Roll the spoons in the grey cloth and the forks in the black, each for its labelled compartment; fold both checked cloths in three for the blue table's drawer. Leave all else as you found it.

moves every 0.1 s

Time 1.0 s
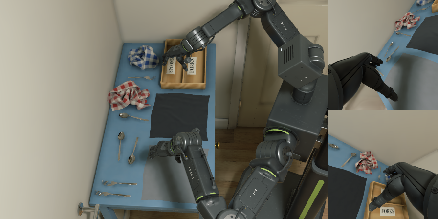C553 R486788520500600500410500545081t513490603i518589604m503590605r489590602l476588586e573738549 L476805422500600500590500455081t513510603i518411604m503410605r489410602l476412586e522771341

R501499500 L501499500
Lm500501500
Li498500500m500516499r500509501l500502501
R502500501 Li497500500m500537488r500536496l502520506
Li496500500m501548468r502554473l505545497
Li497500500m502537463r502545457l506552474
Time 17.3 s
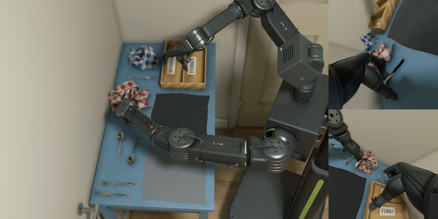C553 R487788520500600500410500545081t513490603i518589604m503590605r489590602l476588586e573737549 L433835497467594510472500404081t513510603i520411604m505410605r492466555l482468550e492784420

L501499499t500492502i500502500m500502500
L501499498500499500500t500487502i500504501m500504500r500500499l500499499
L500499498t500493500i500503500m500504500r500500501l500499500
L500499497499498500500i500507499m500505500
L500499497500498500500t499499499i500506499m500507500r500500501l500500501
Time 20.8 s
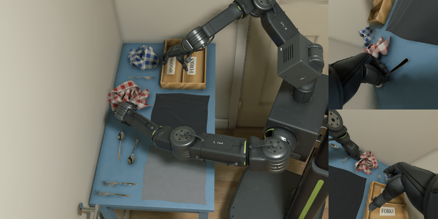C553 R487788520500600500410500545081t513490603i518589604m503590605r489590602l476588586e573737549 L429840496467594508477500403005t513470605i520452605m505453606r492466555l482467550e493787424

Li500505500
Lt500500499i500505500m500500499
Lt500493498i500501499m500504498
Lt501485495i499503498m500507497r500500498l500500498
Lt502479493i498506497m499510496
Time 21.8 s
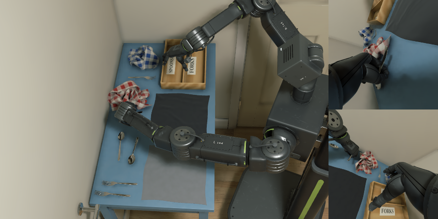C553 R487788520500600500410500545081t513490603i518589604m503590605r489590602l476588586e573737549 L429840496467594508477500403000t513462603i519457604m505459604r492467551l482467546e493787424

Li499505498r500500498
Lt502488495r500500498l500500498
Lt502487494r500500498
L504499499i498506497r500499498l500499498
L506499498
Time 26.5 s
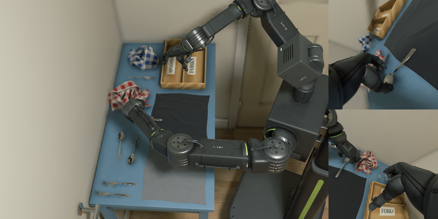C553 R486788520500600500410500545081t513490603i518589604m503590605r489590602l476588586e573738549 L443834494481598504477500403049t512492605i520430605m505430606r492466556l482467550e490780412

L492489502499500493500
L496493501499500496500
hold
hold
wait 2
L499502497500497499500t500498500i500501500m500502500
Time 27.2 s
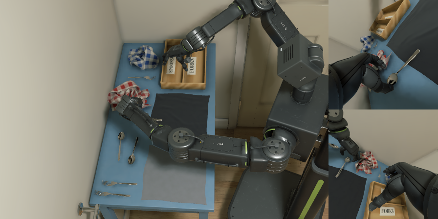C553 R487788520500600500410500545081t513490603i518589604m503590605r489590602l476588586e573738549 L441832494487599503477500403049t512492605i520430605m505430606r492466556l482467550e491781419

L497505495500494498500t501492499i500504500m500504499r500500499l500500499
L495509493499491498500t500499500i500501500m500501500r501500500l501500500
L495511492499491498500t500494499i500504500m500504499r500500499l500500499
L497512494t500501500i500501500m500501500r500500501l500500501
L499511496500497499500
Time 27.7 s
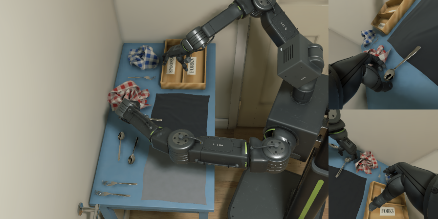C553 R487788520500600500410500545081t513490603i518589604m503590605r489590602l476588586e573738549 L439836492489599501487500401040t513486604i520434605m505434605r492466555l482467549e491782417

L500510499m500499500
L501510499
L502508499
L502506499
Lr500500499
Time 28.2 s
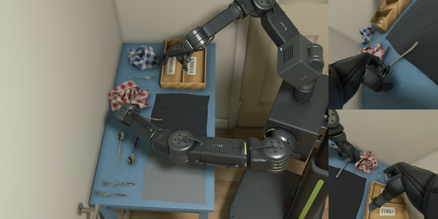C553 R487788520500600500410500545081t513490603i518589604m503590605r489590602l476588586e573738549 L439840492490599501488500401042t513488604i520433605m505433605r492466556l482467550e491785418

L501501499
hold
hold
hold
Lt500495500i500505500m500504500
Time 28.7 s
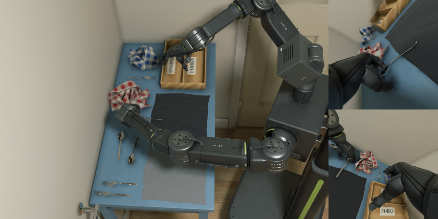C553 R487788520500600500410500545081t513490603i518589604m503590605r489590602l476588586e573738549 L439840492490599501488500401042t513488604i520433605m505433605r492466555l482467550e491785418

hold
Li500505500m500504500
Lt500496500i500505500m500504500
Lt500496500i500505500m500504500
Li500505500m500504500
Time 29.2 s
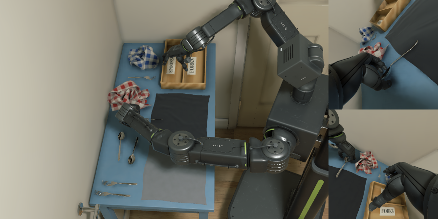C553 R487788520500600500410500545081t513490603i518589604m503590605r489590602l476588586e573738549 L439840492490599501488500401028t513481604i520442605m505440605r492466555l482467550e491785418

Lt500496500i500505500m500504500
Lt500496500i500505500m500504500
Li500505500m500504500
Lt499496500i500505500m500504500
Lt499496500i500506500m500504500
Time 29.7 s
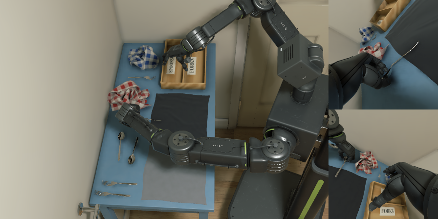C553 R487788520500600500410500545081t513490603i518589604m503590605r489590602l476588586e573738549 L439840492490599501488500401016t513476604i520448606m505446605r492466555l482467550e491785418

Lt500496500i500506500m500504500
Lt500496500i500501499m500504500
Lt500495500m500504500
Lt500495500i500498500m500504500
Lt500495500m500499500
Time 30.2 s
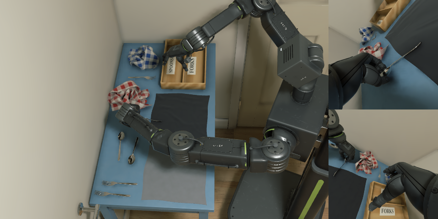C553 R487788520500600500410500545081t513490603i518589604m503590605r489590602l476588586e573738549 L439840492490599501488500401007t513470605i520450605m505452605r492466555l482467550e491785418

Lt500495500
Lt500495500m500498500
Lt500495500
Lt500496498i499504499m500503499l500500499
Lt501491496i499507498m500506498r500500498l500500498
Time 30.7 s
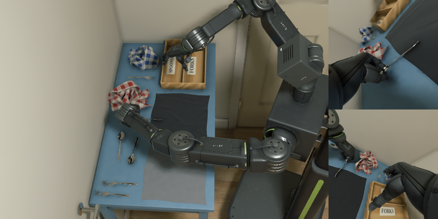C553 R487788520500600500410500545081t513490603i518589604m503590605r489590602l476588586e573738549 L439840492490599501488500401002t513465604i520451605m505450605r492466555l482467550e491785418

Lt501488494i498509497m500508497l501500498
Li499506498m500506498r500500497l501500498
Ll501499498
Lr500500498
Lr500500498l500500498
hold
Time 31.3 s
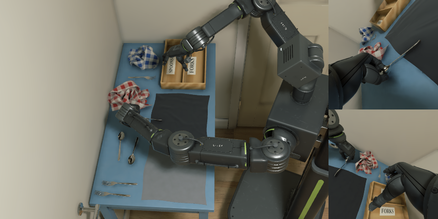C553 R487788520500600500410500545081t513490603i518589604m503590605r489590602l476588586e573738549 L439841492490599501488500401000t513465604i520453605m506451605r492466551l482467546e491785418

L502496500r500500498l500500498
L503493500
L504488499m499506497r500500498l500499498
L505484499e499489496
L506481499e499486495
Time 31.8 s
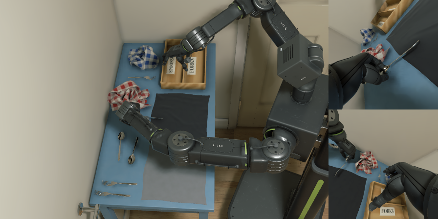C553 R487788520500600500410500545081t513490603i518589604m503590605r489590602l476588586e573738549 L440837492489599501488500401000t513465604i520453605m505452605r492466549l482466544e491783417

L506479499r500499499l500499499
L505479499
L505480499
L504484499
L504488499r499499499
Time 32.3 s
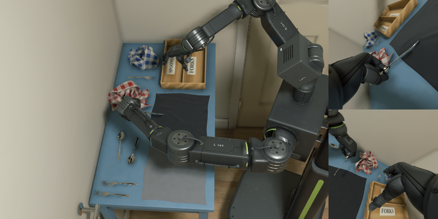C553 R487788520500600500410500545081t513490603i518589604m503590605r489590602l476588586e573738549 L441829491489599501488500401000t513465604i520453605m505452605r492466548l482465543e490778414

L503492499
hold
hold
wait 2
R501495500e499497500 L501496500e500497503
R501489500e499491500 L501489500e500490503
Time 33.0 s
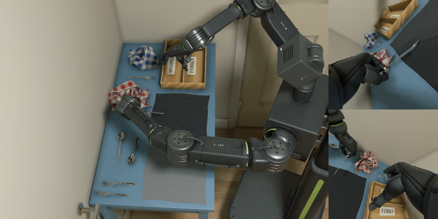C553 R486788520500600500410500544081t513490603i518589604m503590605r489590602l476588586e573737549 L441827491490599501488500401000t513465604i520453605m505452605r491465547l482465543e490777413

R501480500e499482500 L501480500e500482503
R502472500e499476500 L502471499e500476503
R502465499e499472499 L502465499e500471502
R502467499e499472499 L502466499e500471503
R501470499e499473499 L501470500e500473503
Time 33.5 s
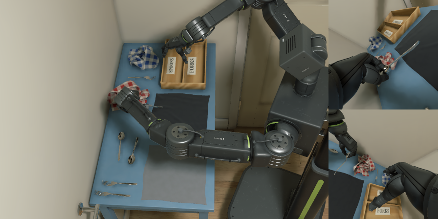C553 R487776520500600500410500545081t513490603i518589604m503590605r489590602l476588586e573727549 L441815491490599501488500401000t513465604i520453605m505452605r491465547l482465543e490766413

R501474500e498475500 L501473500e500475503
R501473500e498475500 L501473500e500475503
R501473500e498474500 L501472500e500475503
R501471500e499473499 L502471499e500473503
R501472500e498474499 L502472499e500475503
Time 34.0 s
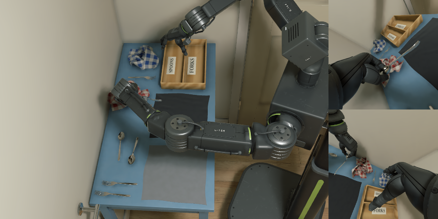C553 R487764520500600500410500545081t513490603i518589604m503590605r489590602l476588586e573716549 L441804491490599501488500401000t513465604i520453605m505452605r491465547l482465543e490755414

R501475500e498476500 L502475499e500476503
R501481499e497478501 L501480499e500479504
R501488499
hold
L502499500
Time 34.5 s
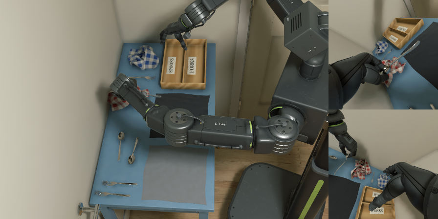C553 R486758520500600500410500545081t513490603i518589604m503590605r489590602l476588586e573708549 L441798491490599501488500401000t513465604i520453605m505452605r491465547l482465543e490747414

R501499500
hold
R502499500
hold
B500501503
B500506514
B501512531
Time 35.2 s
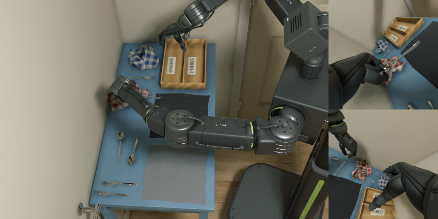C553 R485758517500600500409500542081t513490603i518589604m503590605r489590602l476588586e571708548 L440798487489599500490499400000t513465604i520453605m505452605r491465547l482465543e490747411

Lt501489496i499504499m500506497r500499500 B501519547
B500524560
B500527568
B500528571
B500527569
